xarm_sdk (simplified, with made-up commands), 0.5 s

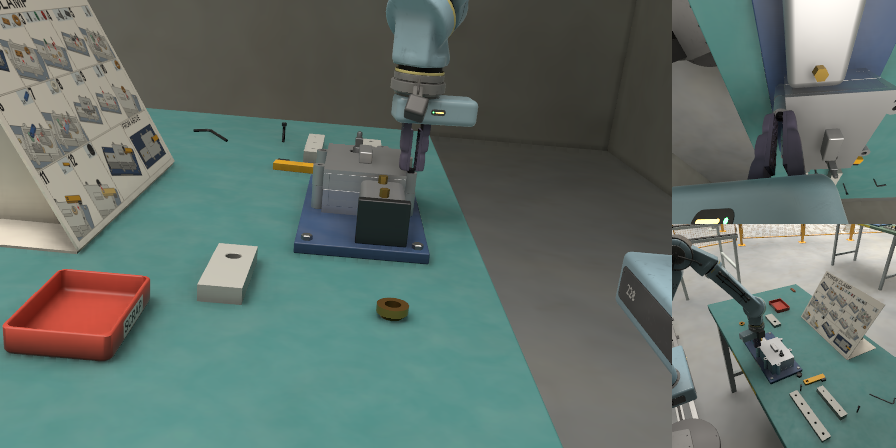R 494 -85 89, 0 0 -100, 99 15 0, 7. Base. Camera 571 902 317, 1 -95 -31, -100 -4 8
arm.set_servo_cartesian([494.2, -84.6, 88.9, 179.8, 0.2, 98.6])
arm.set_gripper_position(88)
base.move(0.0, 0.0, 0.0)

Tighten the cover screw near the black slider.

arm.set_servo_cartesian([490.8, -85.6, 88.9, 179.8, 0.2, 90.8])
arm.set_gripper_position(0)
base.move(0.0, 0.2, 0.0)
